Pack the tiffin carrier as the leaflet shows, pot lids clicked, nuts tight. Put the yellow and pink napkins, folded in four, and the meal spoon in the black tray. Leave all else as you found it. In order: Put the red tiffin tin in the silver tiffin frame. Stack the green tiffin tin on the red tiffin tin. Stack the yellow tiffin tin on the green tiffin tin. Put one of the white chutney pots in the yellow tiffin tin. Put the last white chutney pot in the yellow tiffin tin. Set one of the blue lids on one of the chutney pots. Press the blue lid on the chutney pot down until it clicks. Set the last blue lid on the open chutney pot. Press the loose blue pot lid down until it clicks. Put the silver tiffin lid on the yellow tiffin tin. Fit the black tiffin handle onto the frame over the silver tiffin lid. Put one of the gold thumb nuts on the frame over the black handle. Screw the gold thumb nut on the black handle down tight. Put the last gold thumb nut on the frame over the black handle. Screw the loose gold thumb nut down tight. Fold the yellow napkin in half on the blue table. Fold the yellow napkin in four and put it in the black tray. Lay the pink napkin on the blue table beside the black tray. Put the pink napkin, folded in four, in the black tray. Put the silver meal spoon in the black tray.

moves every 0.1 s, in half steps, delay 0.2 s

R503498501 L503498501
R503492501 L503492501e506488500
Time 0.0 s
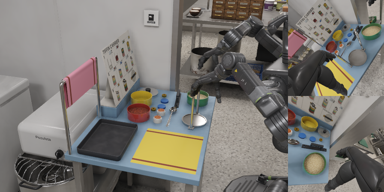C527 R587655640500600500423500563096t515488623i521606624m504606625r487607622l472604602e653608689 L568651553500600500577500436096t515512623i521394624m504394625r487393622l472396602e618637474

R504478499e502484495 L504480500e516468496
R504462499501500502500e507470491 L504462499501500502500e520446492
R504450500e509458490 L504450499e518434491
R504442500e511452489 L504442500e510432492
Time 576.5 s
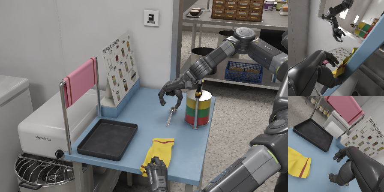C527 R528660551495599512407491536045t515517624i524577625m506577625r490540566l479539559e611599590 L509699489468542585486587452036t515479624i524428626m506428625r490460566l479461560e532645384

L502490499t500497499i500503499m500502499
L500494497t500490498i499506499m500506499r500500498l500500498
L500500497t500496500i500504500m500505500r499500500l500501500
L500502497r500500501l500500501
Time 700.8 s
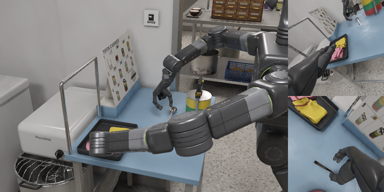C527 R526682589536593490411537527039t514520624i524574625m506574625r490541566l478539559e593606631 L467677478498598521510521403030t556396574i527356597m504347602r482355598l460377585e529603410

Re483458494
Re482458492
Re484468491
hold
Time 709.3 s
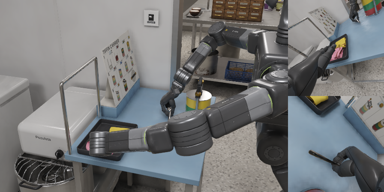C527 R534698595527596501408526528000t515545623i524555625m506553625r491540560l479539554e594603632 L467677478498598521510521403030t556396574i527356597m504347602r482355598l460377585e529603410

R501498502t500498500i499500500m500500501r500500504l500500502
Rt500494501i500503501m500503501l500499503
Ri501502501l500500505
Ri501500500r500500502
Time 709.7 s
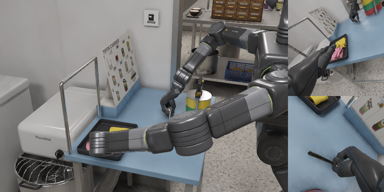C527 R534698595527596501408526528000t515542624i523555625m506553625r491540562l479539555e594603632 L467677478498598521510521403030t556396574i527356597m504347602r482355598l460377585e529603410

R500498500t500497501i500500499m500502500r500500502l500500502
R498498501t500497500i500501500m500502500l500500501
Rt500494500i500506500m500505500r500500502
R498498501t500498500i500502501m500502500
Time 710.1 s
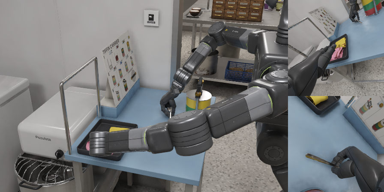C527 R533698595527596501408526528004t515537625i524556625m506557626r491540564l478539559e594603632 L467677478498598521510521403030t556396574i527356597m504347602r482355598l460377585e529603410

R498498501t500493500i500506500m500506500r499501501
R498496501t500498500i500502500m500502500
R493482503t500494500i500508500m500506500
R487468505498500501500t500499500i500503500m500501500
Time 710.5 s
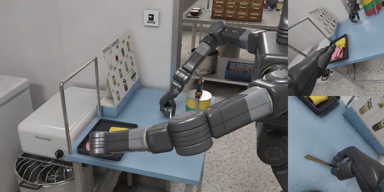C527 R533698596528596501408526528015t515532625i524561625m506562626r490540566l478539559e594603632 L467677478498598521510521403030t556396574i527356597m504347602r482355598l460377585e529603410

R485458506t500495500i500505500m500505500e501472504
R485458506498500501500t500498500i500501500m500501500
R485462506498500501500t500495500i500504500m500504500
R487466505496500501500t500498500i500501500m500501500
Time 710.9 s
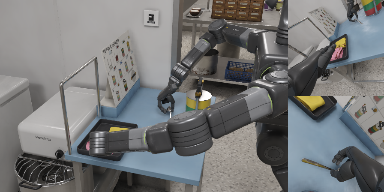C527 R529691597527596499407526527023t515528625i524566625m506566626r490540566l478539559e594598633 L467677478498598521510521403030t556396574i527356597m504347602r482355598l460377585e529603410

R491472504t500497500i500503500m500503500
R495480504
R499490503
hold
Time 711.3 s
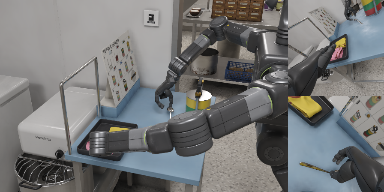C527 R527685597527596498407526527029t515525624i524569625m506569626r490540566l478539559e595596633 L467677478498598521510521403030t556396574i527356597m504347602r482355598l460377585e529603410

R502498499
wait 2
Rt500499500i500502500m500499499
Rt500491501i499510502m499491494
Rt500478502i496523502m499478477
Rt500469500i495530499m500477462
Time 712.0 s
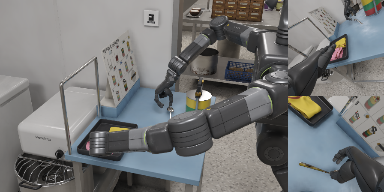C527 R527685598527596498407526527032t515523625i524573626m506567624r490540566l478539559e595596633 L467677478498598521510521403030t556396574i527356597m504347602r482355598l460377585e529603410

Rt500472497i494525496m501486462
Ri495514496m501497475
Rm500499490
Rm500499494
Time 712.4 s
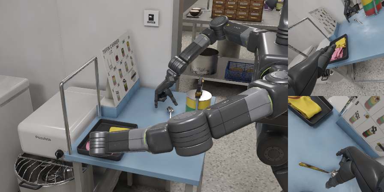C527 R527685598527596498407526527069t515490624i517604624m506544581r490540566l478539559e595596633 L467677478498598521510521403030t556396574i527356597m504347602r482355598l460377585e529603410

Ri499500500
Rt501503501i500497501
R502500499t501507502i500492502m500500497r500500498l501500499
R504502500t501504501i500496501m500500499r501500500l501500500
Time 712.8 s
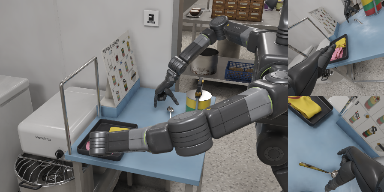C527 R527685598527596498407526527071t515488623i515605624m506543575r490540566l478539559e595596633 L467677478498598521510521403030t556396574i527356597m504347602r482355598l460377585e529603410

R504502500502498499500t500501500r500500501
R506504500502496499500t500501500i500497500r500500501l500500501
R506504500501496502500t500502500i500498500
R506504500501496502500t500504500i500497500
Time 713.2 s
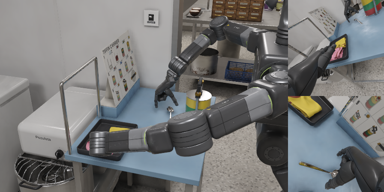C527 R527686598527596499407526526064t515492624i515600625m506543574r490540566l479539559e595596633 L467677478498598521510521403030t556396574i527356597m504347602r482355598l460377585e529603410

R505502502502496499500t500506501i500495501r500500499l500500499
R504502500502496499500t500502500i500497500r500500501l501500500
R504504500502496499500t500501500r500500501
R506504500500496500500t500505501i500496501m500500499r500500499l500500499
